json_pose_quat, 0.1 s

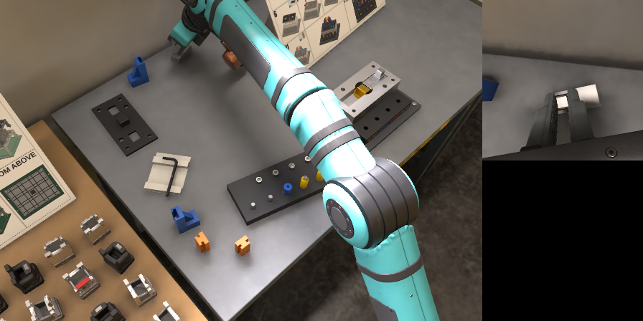R 1057 -397 44, 50 6 -87, 12 -99 0, 14. Camera 428 200 823, 32 -44 -84, -81 -59 0
{"arm": {"position": [1.057, -0.397, 0.044], "rotation": [0.014, -0.964, -0.061, -0.259], "gripper": 0.014}}

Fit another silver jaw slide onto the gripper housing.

{"arm": {"position": [1.057, -0.397, 0.050], "rotation": [0.012, -0.964, -0.061, -0.259], "gripper": 0.000}}
